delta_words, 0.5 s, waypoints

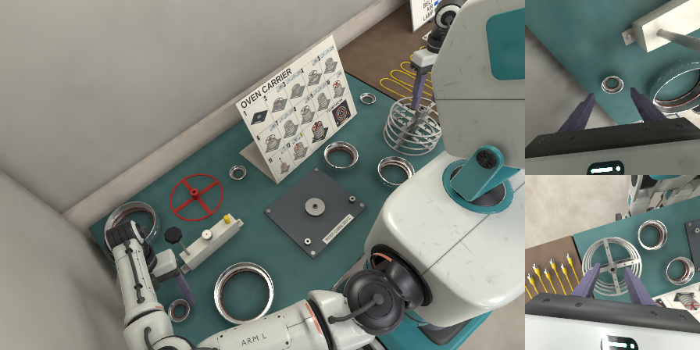R 441 733 729, 5 98 -19, -96 0 -29, 58. L -299 842 167, 16 92 -35, 91 0 41, 84. Base. Camera 895, -7 83 55, 100 8 0

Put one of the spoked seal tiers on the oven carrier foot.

R down 35 near 1 tipaway 0 L right 0 B500500500
